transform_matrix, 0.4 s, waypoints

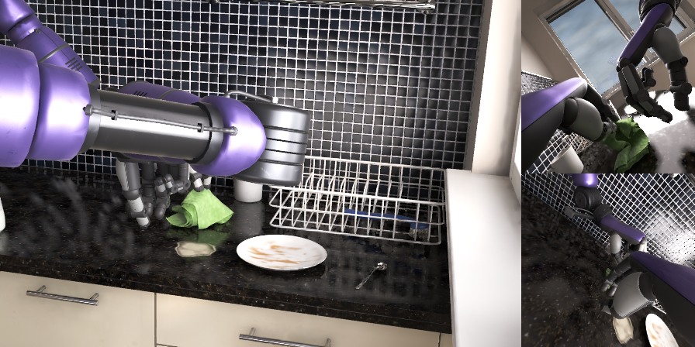R 608 283 66, 14 11 -98, 76 63 18, 23, tips 26 57 218, 41 106 219, 11 106 219, -17 71 115, -37 69 105. L 761 339 103, 38 -58 -72, -40 60 -69, 0, tips 26 -66 218, 42 -89 220, 12 -92 221, -18 -75 98, -39 -74 89. Camera -12 -1170 614, 52 81 -27, 85 -53 4
right matrix: -0.640 0.756 0.136 0.608 0.768 0.630 0.113 0.283 0.000 0.176 -0.984 0.066; gripper: 0.023; thumb: 0.026 0.057 0.218; index: 0.041 0.106 0.219; middle: 0.011 0.106 0.219; ring: -0.017 0.071 0.115; little: -0.037 0.069 0.105
left matrix: -0.835 -0.398 0.380 0.761 -0.551 0.602 -0.578 0.339 0.001 -0.692 -0.722 0.103; gripper: 0.000; thumb: 0.026 -0.066 0.218; index: 0.042 -0.089 0.220; middle: 0.012 -0.092 0.221; ring: -0.018 -0.075 0.098; little: -0.039 -0.074 0.089

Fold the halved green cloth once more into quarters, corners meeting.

right matrix: -0.640 0.756 0.136 0.608 0.768 0.630 0.113 0.283 0.000 0.177 -0.984 0.066; index: 0.041 0.107 0.219; middle: 0.011 0.107 0.219
left matrix: -0.835 -0.426 0.348 0.756 -0.550 0.648 -0.527 0.344 -0.001 -0.632 -0.775 0.129; thumb: 0.028 -0.090 0.210; index: 0.038 -0.077 0.215; middle: 0.010 -0.079 0.214; little: -0.038 -0.074 0.089
